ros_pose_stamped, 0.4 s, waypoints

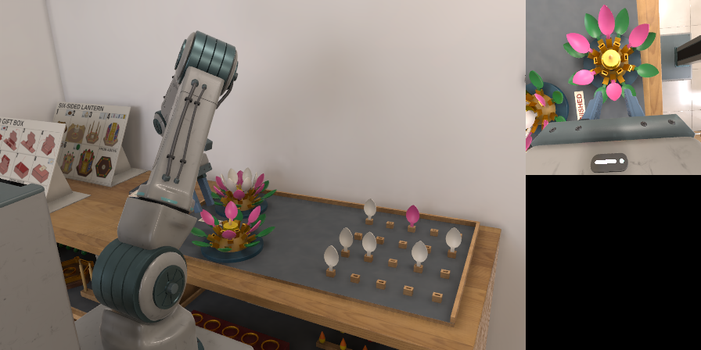R 476 211 114, 0 -34 -94, -100 -1 0, 40. Base. Camera -364 -496 568, 80 50 -33, 51 -86 -5
pose: {position: {x: 0.4765, y: 0.2114, z: 0.1136}, orientation: {x: 0.701, y: -0.692, z: 0.120, w: 0.122}}
gripper: {position: 0.0395}
base: {forward: 0.0000, left: 0.0000, turn_left: 0.000}

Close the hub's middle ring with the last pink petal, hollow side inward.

pose: {position: {x: 0.5410, y: 0.0949, z: 0.1241}, orientation: {x: 0.553, y: -0.829, z: 0.046, w: 0.072}}
